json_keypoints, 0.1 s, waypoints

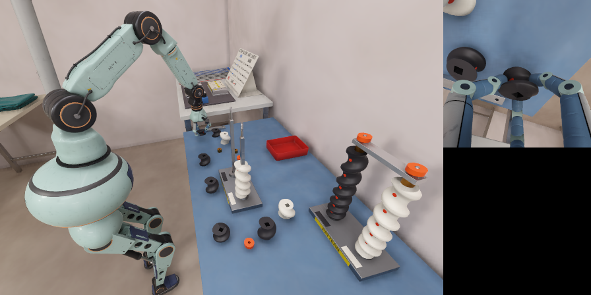R 483 171 57, 6 12 -99, -90 44 0, 35, tips 0 -25 145, 24 14 145, -21 12 146. Base. Camera 78 -774 619, 41 72 -56, 84 -53 -7
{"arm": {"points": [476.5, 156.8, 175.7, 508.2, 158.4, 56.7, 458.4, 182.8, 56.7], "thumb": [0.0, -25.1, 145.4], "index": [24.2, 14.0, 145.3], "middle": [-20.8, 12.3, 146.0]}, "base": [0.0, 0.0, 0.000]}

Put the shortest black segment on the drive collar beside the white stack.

{"arm": {"points": [474.6, 139.4, 248.6, 495.5, 131.1, 128.9, 466.1, 160.0, 128.9], "thumb": [0.0, -17.3, 142.6], "index": [13.5, 7.8, 141.4], "middle": [-8.4, 4.6, 140.6]}, "base": [-0.5, -0.6, 0.000]}
